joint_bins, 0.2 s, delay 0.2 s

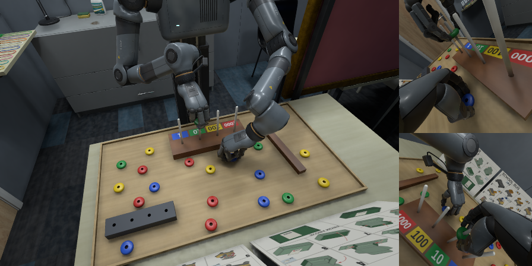R joints 5 23 -38 131 0 -90 37, 457 -89 138, -2 -1 -100, 99 16 -2, 28, tips 16 23 124, 25 68 125, 6 68 124, -14 43 56. L joints 44 23 -47 74 80 -72 -64, 556 3 22, 0 1 -100, 22 97 1, 29, tips 17 -23 124, 25 -68 125, 6 -67 125, -13 -42 57. Torso joints 704. Base. Camera 979 -208 631, -68 15 -72, 26 96 -4

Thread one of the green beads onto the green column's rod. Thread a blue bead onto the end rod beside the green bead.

125 129 126 123 126 136 129 36 128 128 128 128 128 128 128 128 128 128 128 128 128 128 128 128 128 128 128 36 128 128 128 128 128 128 128 128 128 128 128 128 128 128 128 128
